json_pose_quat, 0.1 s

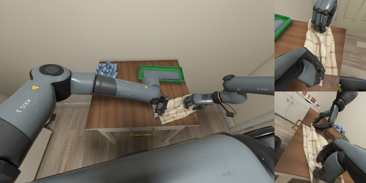R 331 -403 821, 6 10 -99, 49 87 12, 25, tips 17 26 123, 25 68 125, 6 68 124, -14 68 121. L 331 -197 837, -53 19 -83, -42 79 45, 0, tips 17 -44 121, 24 -53 123, 6 -56 123, -13 -52 121. Base. Head -13 56. Camera 119 -16 1438, 54 -12 -83, -22 -98 0
{"right": {"position": [0.331, -0.403, 0.821], "rotation": [0.018, 0.252, 0.966, 0.055], "gripper": 0.025, "thumb": [0.017, 0.026, 0.123], "index": [0.025, 0.068, 0.125], "middle": [0.006, 0.068, 0.124], "ring": [-0.014, 0.068, 0.121]}, "left": {"position": [0.331, -0.197, 0.837], "rotation": [0.235, 0.276, -0.915, -0.177], "gripper": 0.000, "thumb": [0.017, -0.044, 0.121], "index": [0.024, -0.053, 0.123], "middle": [0.006, -0.056, 0.123], "ring": [-0.013, -0.052, 0.121]}, "base": [0.000, 0.000, 0.000], "head": [-0.223, 0.985]}

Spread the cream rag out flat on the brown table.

{"right": {"position": [0.331, -0.406, 0.821], "gripper": 0.026, "ring": [-0.015, 0.068, 0.121]}, "left": {"position": [0.325, -0.200, 0.837], "thumb": [0.018, -0.050, 0.118], "index": [0.023, -0.049, 0.122], "middle": [0.006, -0.054, 0.123], "ring": [-0.013, -0.053, 0.121]}}
